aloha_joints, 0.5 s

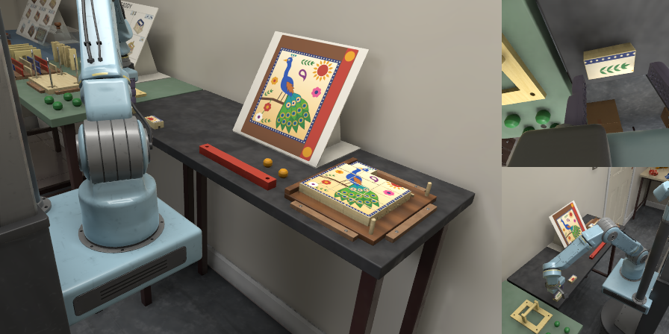R joints -67 40 -9 86 -10 64 39, 334 504 48, 0 -1 -100, -1 -100 1, 64. Torso joints 424. Base. Camera -249 -681 443, 63 64 -45, 73 -68 4
[-1.175, 0.706, -0.160, 1.503, -0.181, 1.110, 0.687, 0.89, 0.424, 0.000, 0.000, 0.000]

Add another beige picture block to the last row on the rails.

[-1.175, 0.742, -0.156, 1.516, -0.156, 1.052, 0.712, 0.89, 0.424, 0.000, 0.000, 0.000]
